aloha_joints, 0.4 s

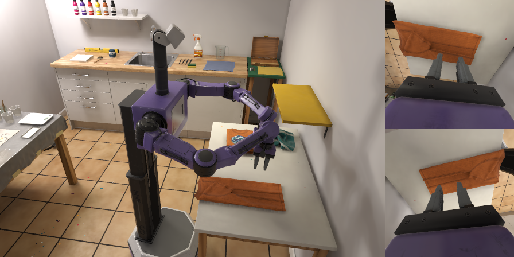R joints 79 21 107 74 33 127 92, 567 -84 268, -5 -1 -100, -100 -8 5, 34. L joints 89 19 92 75 -52 -113 8, 554 48 266, -5 0 -100, 100 9 -5, 36. Torso joints 838. Base. Camera 520 -1117 1094, -23 82 -53, 96 27 0
[1.548, 0.325, 1.604, 1.307, -0.908, -1.976, 0.146, 0.38, 1.378, 0.358, 1.863, 1.299, 0.581, 2.215, 1.603, 0.37, 0.838, 0.000, 0.000, 0.000]

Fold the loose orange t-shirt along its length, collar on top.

[1.550, 0.336, 1.604, 1.324, -0.907, -1.974, 0.153, 0.38, 1.380, 0.360, 1.863, 1.310, 0.580, 2.220, 1.609, 0.37, 0.838, 0.094, 0.001, 0.025]
